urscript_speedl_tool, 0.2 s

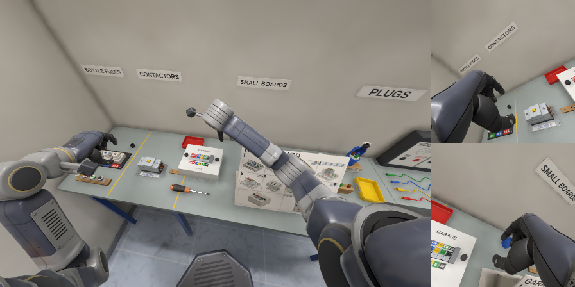R 35 442 451, 2 100 7, 34 -7 94, 20, tips 15 22 124, 15 71 125, 6 43 74, -10 40 66, -21 39 60. L -345 379 307, 0 92 39, 0 39 -92, 32, tips 15 -15 125, 15 -78 126, 7 -44 74, -10 -40 66, -22 -39 59. Base. Camera 725, 0 74 67, 100 0 0

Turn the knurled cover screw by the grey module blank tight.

halt
